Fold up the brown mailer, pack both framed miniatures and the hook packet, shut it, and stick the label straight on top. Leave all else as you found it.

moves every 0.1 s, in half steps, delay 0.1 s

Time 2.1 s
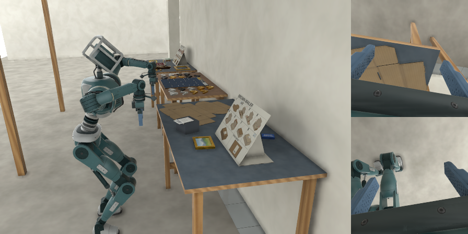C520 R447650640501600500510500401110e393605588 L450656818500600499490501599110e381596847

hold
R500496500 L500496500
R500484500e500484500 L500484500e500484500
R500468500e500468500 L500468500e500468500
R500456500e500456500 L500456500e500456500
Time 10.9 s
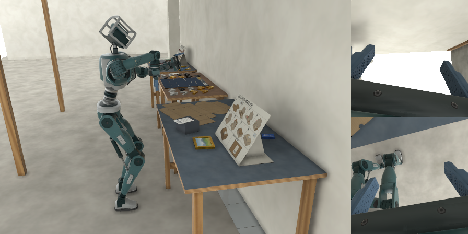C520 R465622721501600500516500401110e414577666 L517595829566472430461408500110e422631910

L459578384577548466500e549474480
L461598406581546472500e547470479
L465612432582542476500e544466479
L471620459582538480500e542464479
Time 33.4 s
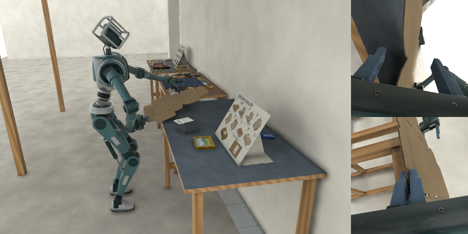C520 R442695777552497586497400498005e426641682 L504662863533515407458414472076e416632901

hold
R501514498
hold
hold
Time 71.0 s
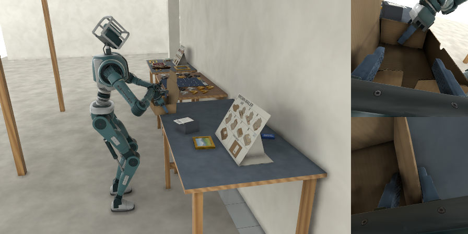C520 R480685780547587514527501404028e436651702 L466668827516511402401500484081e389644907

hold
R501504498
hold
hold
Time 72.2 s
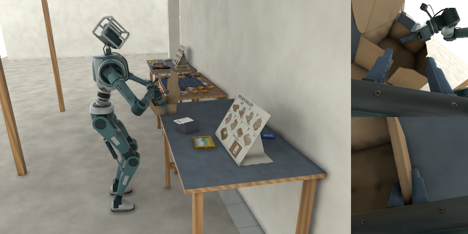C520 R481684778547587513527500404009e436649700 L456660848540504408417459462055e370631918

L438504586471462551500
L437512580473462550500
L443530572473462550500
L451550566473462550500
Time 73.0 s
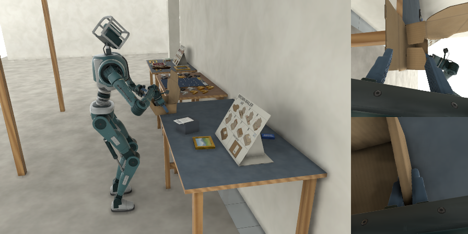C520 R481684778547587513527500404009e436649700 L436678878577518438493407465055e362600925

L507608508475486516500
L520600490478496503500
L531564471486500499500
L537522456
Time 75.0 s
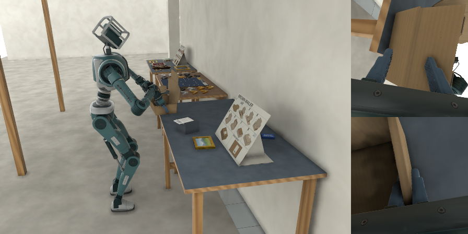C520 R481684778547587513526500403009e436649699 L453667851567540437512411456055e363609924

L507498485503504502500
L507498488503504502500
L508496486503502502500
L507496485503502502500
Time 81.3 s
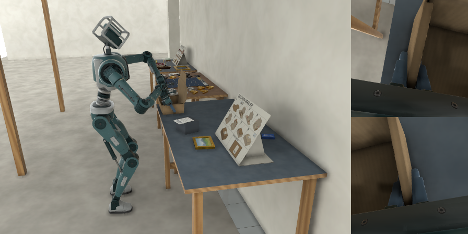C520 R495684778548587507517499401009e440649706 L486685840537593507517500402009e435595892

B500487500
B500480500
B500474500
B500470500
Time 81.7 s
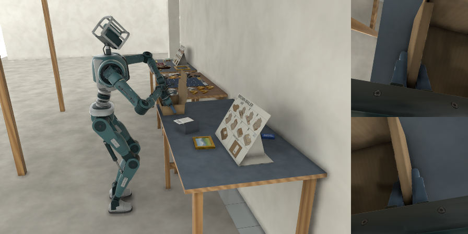C520 R496684772548587507517499401009e441649701 L488685834537593507517500402009e436595887

B500467500
B500466501
B500466501
B499467500
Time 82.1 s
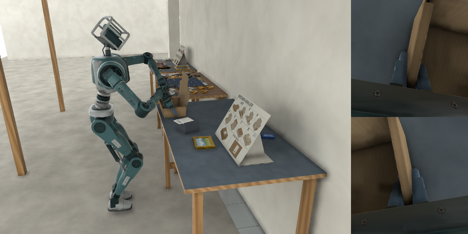C520 R499684756548587507517499401009e444649684 L490685818537593507518500402009e438595870

B499470500
B500474500
B500480500
L501502496 B500486500
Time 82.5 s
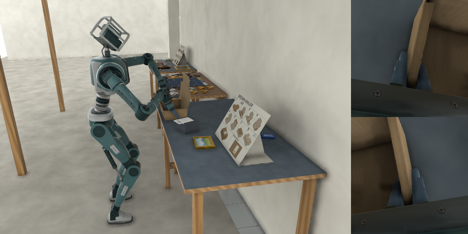C520 R500684746548587507517499401009e445649675 L492685808537593507518500402009e439595861

B500493500
hold
hold
hold
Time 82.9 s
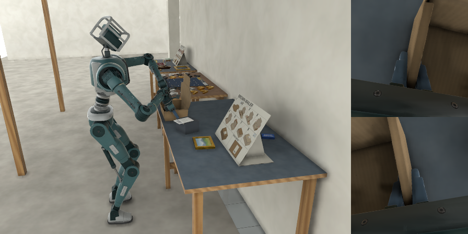C520 R501684743548587507517499401009e446649671 L492685805537593507518500402009e440595857

hold
R498500506500500500507 L501502496500502497507
R499506507 L501508496
R499512507 L501516496
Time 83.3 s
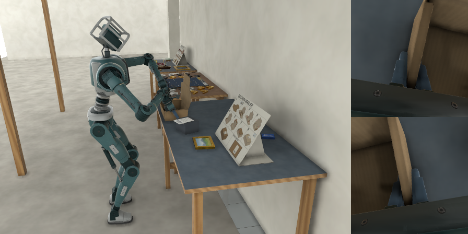C520 R501684743548587507517499401009e446649671 L492685805537593507518500402009e440595857

R499520507 L501524496
R499526507 L501530496498502499507
R498532506502498501507 L501536496
R498536506 L501540496
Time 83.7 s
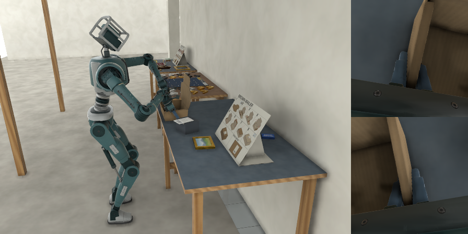C520 R501685743549587507517499401009e446649671 L492685805538592507518500402010e440595857

L501538496
hold
L502536497498504496500
hold
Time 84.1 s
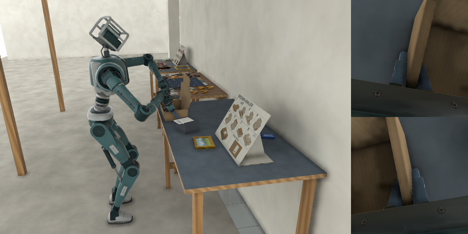C520 R501686743548587507517499401009e446649671 L492686805536593507518500402010e441596856

hold
R499530507500498500514 L504534495499504494514
hold
R499530507
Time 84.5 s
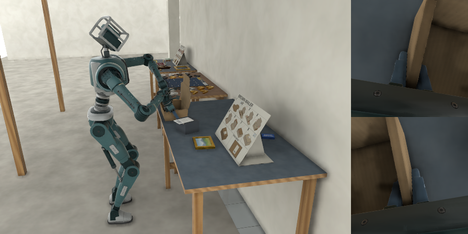C520 R501686743548588507517499401014e446649672 L492686805536593506517500402015e441596856

hold
hold
hold
R503524502 L505528504
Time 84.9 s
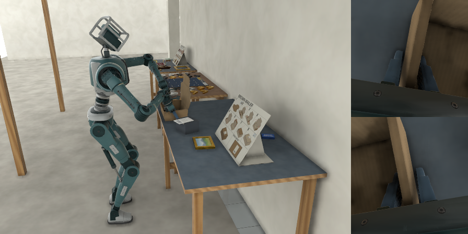C520 R500686744547588509518500402023e446649671 L492686804535594504516498401024e440596857

R503506502 L505510504
R500484503 L502488504
R490460500 L493462502
R475440496 L484440498
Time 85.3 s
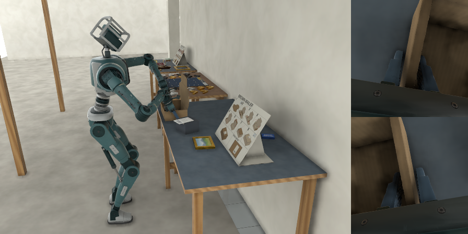C520 R500682744547588508518499402023e446649671 L491683805536593505516499401024e439594858

R465436493 L477432494
R468440493 L475434496
R469440494e512482494 L475436496
R469444494 L477440497
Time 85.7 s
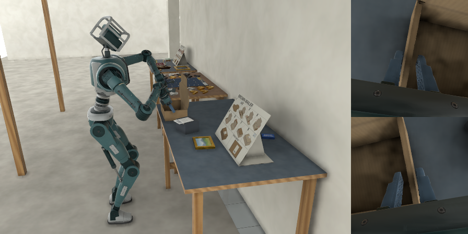C520 R493669743548587508517499402023e448646670 L486669804538592506516499401024e436586862

R478464496 L484464498
hold
L500502500
hold
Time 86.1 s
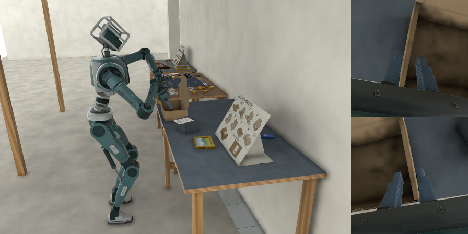C520 R490664742548587508517499402023e449645670 L484664804538592506516499401024e434583863

hold
hold
hold
R500502503 L498502499
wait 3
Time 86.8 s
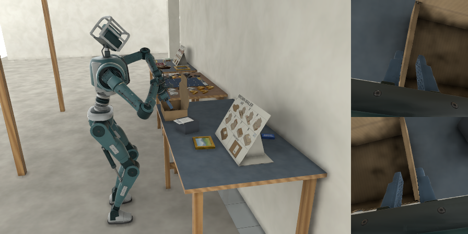C520 R490664743548587508517499402023e449645670 L483664803538592506516499401024e434583863

R511478460498500499512
R523456422
R529450401496494499500 L501500498
R532460398489486501500
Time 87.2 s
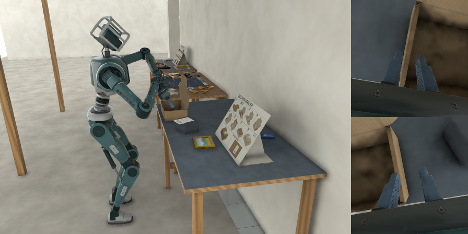C520 R494657729549587507519498402035e447639659 L483664803538592506516499401024e434583863

R533478396482476504500
R533492393478468506500
R532508391474460507500
R531518392471452511500
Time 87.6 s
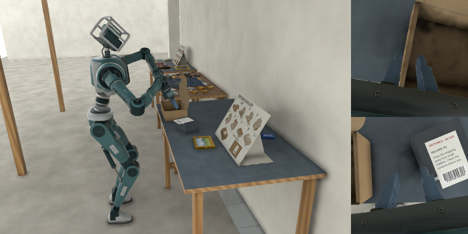C520 R499654710545589505537486408035e441631647 L483664803538592506516499401024e434583863

R531522395471448511500
R531524395471448511500
R533520393474450510500
R533516393479452511500
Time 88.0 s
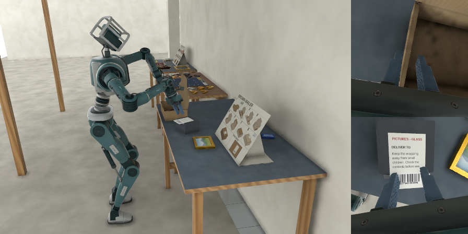C520 R506659687536593501569474432035e433621636 L483664803538592506516499401024e434583863

R533510393483456509500
R533508393485458509500
R533502393487462507500
R534500392488462506500
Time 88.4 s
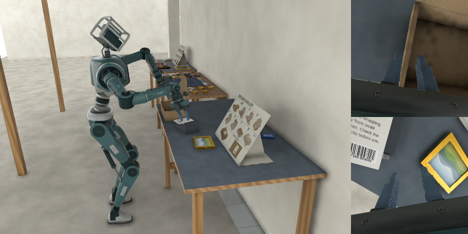C520 R512661664529596501588474460035e429616632 L483664803538592506516499401024e434583863

R535500393489462507500
R536506399489462507500
R536532419489456507500 L500500500
R536554441491454508500
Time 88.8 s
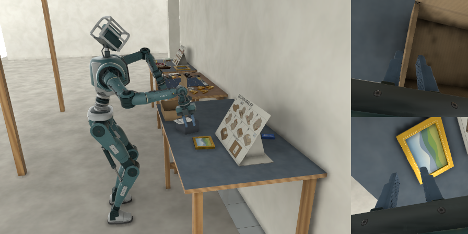C520 R519661642524597501596476488035e431615633 L483664803538592506516499401024e434583863

R522544472493468505500
R508516493
R500502500
hold
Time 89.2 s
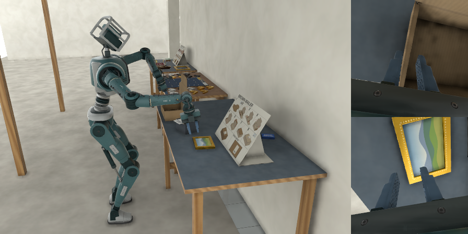C520 R523668636521598502598479507035e437618637 L483664803538592506516499401024e434583863

R503506502
R507528513
R510554523
R510568523
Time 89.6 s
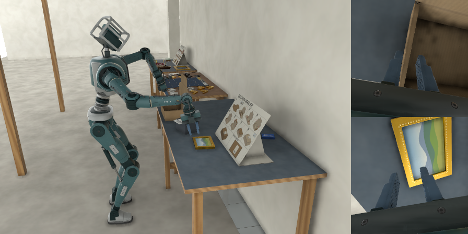C520 R524672638521598502598479507035e437619638 L483664803538592506516499401024e434583863

R508570519
R505556509
R500540503
R500520500
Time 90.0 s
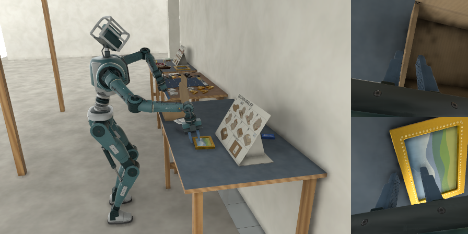C520 R525685641521598502598479507035e439624642 L483664803538592506516499401024e434583863

hold
hold
R500502500500500500464
hold
hold
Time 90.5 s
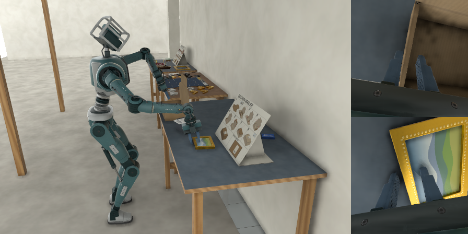C520 R526687641521598502598479507033e439625642 L483664803538592506516499401024e434583863

hold
R500504500
hold
hold
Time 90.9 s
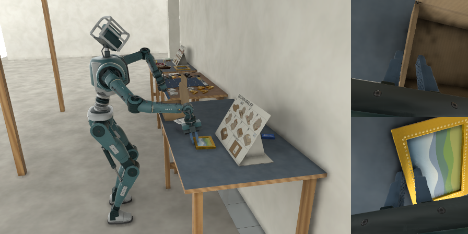C520 R525687641521598501598479507016e439625642 L483664803538592506516499401024e434583863

hold
R500486500 L495490529496500502500e474490523
R499462502502498501500e499480489 L490482558495498503500
R498424509503498502500e498466486 L481484574494498501500
R491400518503496505500 L473494573
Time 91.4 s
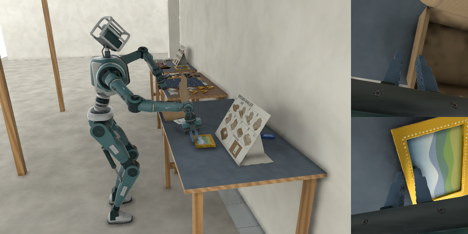C520 R525679641519598503598480507016e439622641 L481661813537593503517496402024e426582871

R479402540503496505500 L472508572504500498500
R469416559505496507500 L474518566508502499500
R461434573504494508500 L484514540e470518522
R455446584504494508500 L493506515
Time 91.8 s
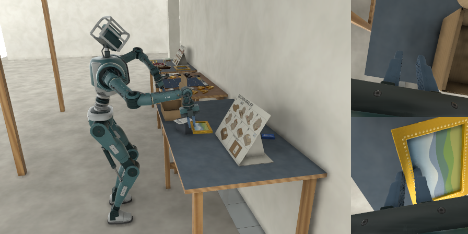C520 R519661653514599506598485510016e438616638 L476664826538592505516499401024e415584879

R451458589504496508500
R446466592502496507500
R445474594501496506500
R445480594499496507500
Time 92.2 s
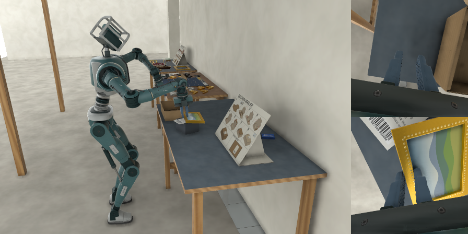C520 R510654669510599507599489513016e437615637 L476664826538592506516499401024e415585879

R442486594499498507500
R442490594498498506500
R440494593495496506500
R442496594493496505500e533508529
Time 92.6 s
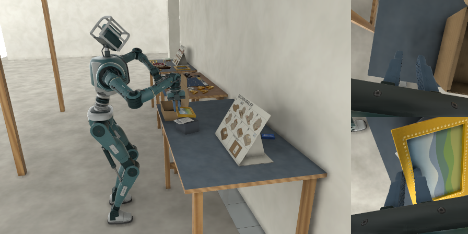C520 R498651689505600505599494515016e439617639 L476664826538592506516499401024e415585879

R442500594493498505500e537488527
R442502594495498506500e542478530
R446502592495498506500e548478540
R450502596495498503500e553478552
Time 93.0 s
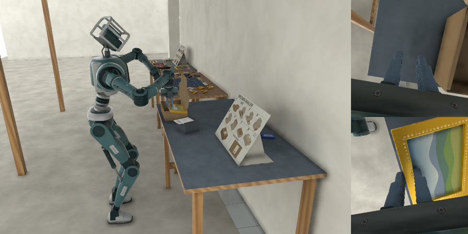C520 R486652709501600500599499517016e447616645 L476664826538592506516499401024e415585879

R458502599495498503500e558476563
R466502603496498505500e559472574
R474502604498498503500e556476584
R484500605e550486592
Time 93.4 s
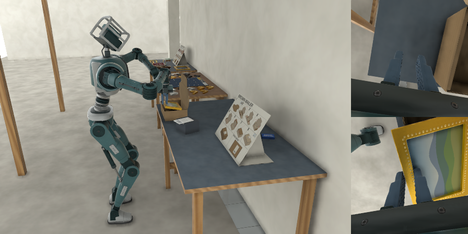C520 R478652731497600496598503518016e459611659 L476664826538592506516499401024e415585879

R497498607
R509498609
R517502608504500498500
R526508604505500497500
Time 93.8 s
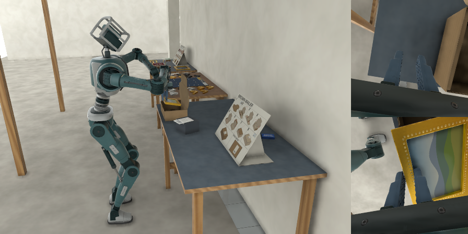C520 R478652754497600496598504519016e469609680 L476664826538592506516499401024e415585879

R527526592507500495500
R524544577507500495500
R514536544505500497500
R506514515
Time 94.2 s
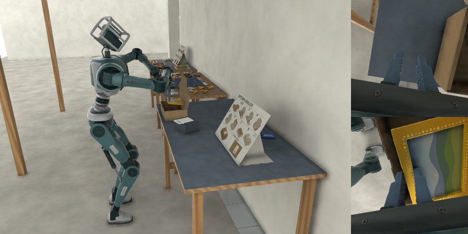C520 R483659772499600499598501518016e471612697 L476664826538592506516499401024e415585879

hold
hold
hold
R500500500
R500514500
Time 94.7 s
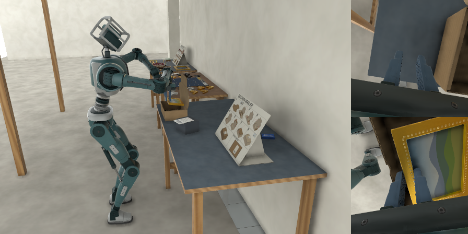C520 R483659772500600500598500518016e471613698 L476664826538592506516499401024e415585879

R500542500
R500564500
R500570500
R499568502
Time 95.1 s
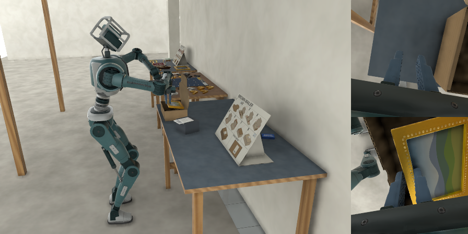C520 R483667772499600500598500518016e470617698 L476664826538592506516499401024e415585879

R499568502e492524501
R500560500
R500548500
R500530500
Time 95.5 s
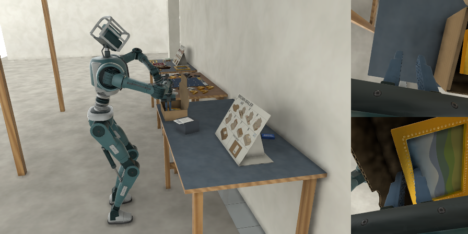C520 R483682772500600500598500518016e468623699 L476664826538592506516499401024e415585879

R500514500
hold
hold
R500502500499500502519
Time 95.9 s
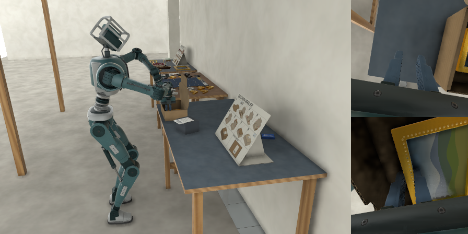C520 R483686772501600500598499518015e468624699 L476664826538592506516499401024e415585879

hold
hold
hold
hold
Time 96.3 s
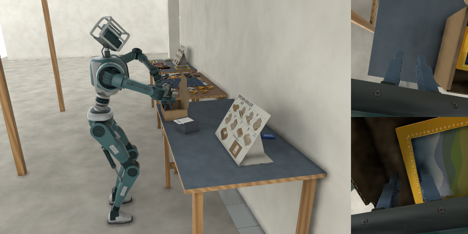C520 R483686772500600500598499518034e468624699 L476664826538592506516499401024e415585879

hold
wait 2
R500478500
R500438500
R501402498
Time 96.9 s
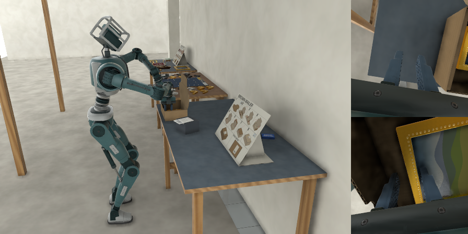C520 R483684772500600500598500518034e468624699 L476664826538592506516499401024e415585879

R498394496
R494398485
R487406467
R479414448e505456451
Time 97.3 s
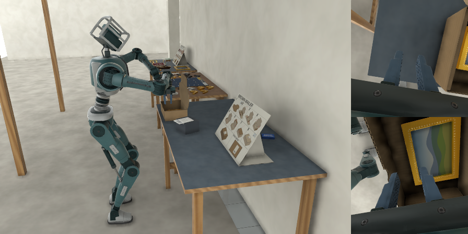C520 R483663771500600500598500518034e471615697 L476664826538592506516499401024e415585879

R472426432e501456437
R468434424e495448425
R466436423e489446426
R466436423e484438424
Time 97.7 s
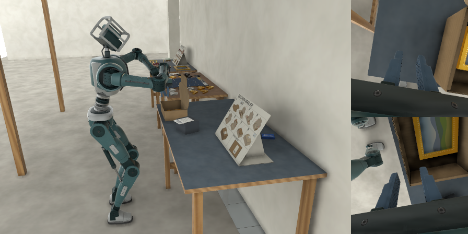C520 R476644756501600501598499518034e470602680 L476664826538592506516499401024e415585879

R466438423e476446423
R466438420e469446423
R466436420e462446425
R474450439e467460444
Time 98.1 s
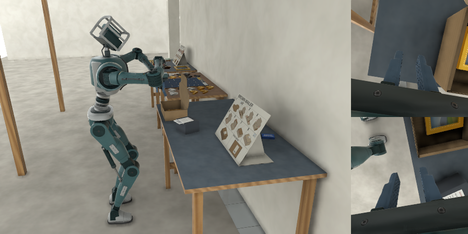C520 R470633742501600501598499518034e466593668 L476664826538592506516499401024e415585879

R486476469
hold
hold
hold
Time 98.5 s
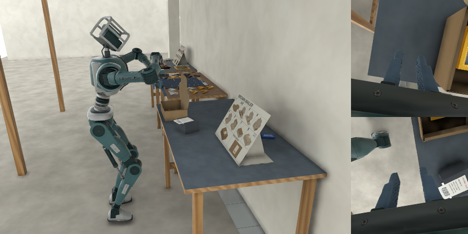C520 R466626734500600501598499519034e461588661 L476664826538592506516499401024e415585879

R500500500 B500499503
B502496512
B505492525
B507488539
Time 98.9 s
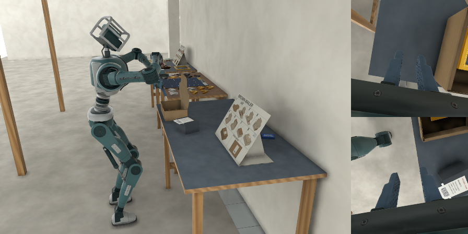C520 R467626735500600501598500521034e466588662 L475664827538592507519499402024e411585879

B509484551
B511480561
B513478569
B514476574
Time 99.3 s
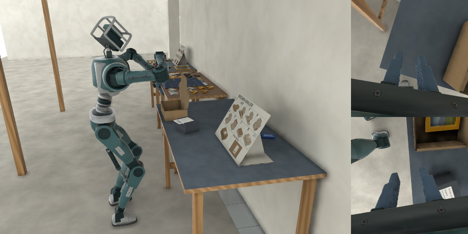C520 R473626742500600501594500533034e480588669 L469664835537592511531499405024e400585878

B514476577
B514475578
B514477575
B513478570
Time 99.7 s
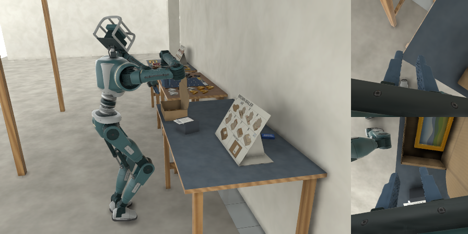C520 R481626756500600501584500554034e504588686 L457664845533592519552499414024e380585872

B511480562
B509483553
B507487542
B505491530
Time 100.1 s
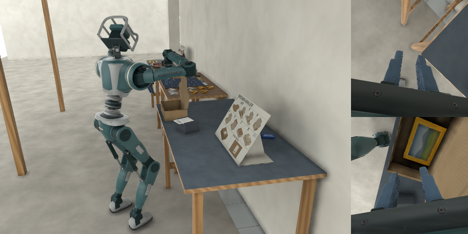C520 R486626769500600500573500569034e521588705 L445664852529592525567499426024e364585864

B503495516
hold
hold
hold
